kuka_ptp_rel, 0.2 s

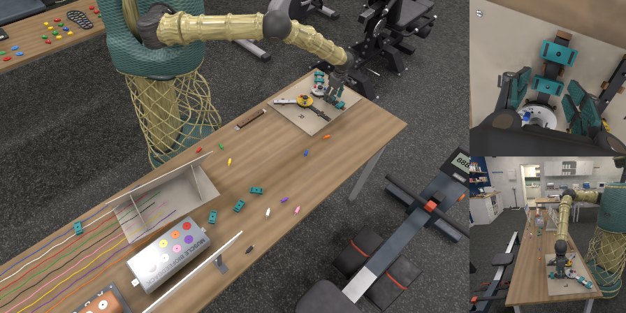R joints 103 -2 37 63 -45 -53 75, 892 79 42, 0 1 -100, -53 -85 -1, 68. Torso joints 687. Base. Camera 770 -1349 1232, -17 59 -79, 96 29 0

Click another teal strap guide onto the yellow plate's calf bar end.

PTP_REL {A1 2.38, A2 1.13, A3 1.23, A4 1.84, A5 -0.59, A6 -2.04, A7 1.11}
GRIP(74.4)
